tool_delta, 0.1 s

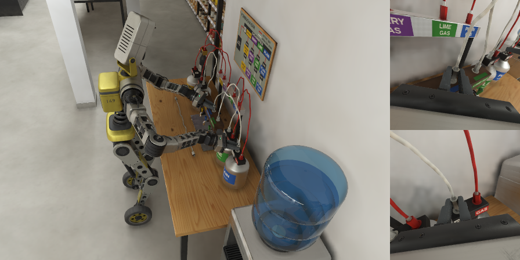R 264 1071 1064, 96 28 -5, -5 0 -100, 16. L 155 1079 1418, 89 28 -37, -39 1 -92, 16. Base. Camera 1321, 3 67 74, 100 -4 0

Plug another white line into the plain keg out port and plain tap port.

R495500501500500500484 L494500502500500500484 B500500500
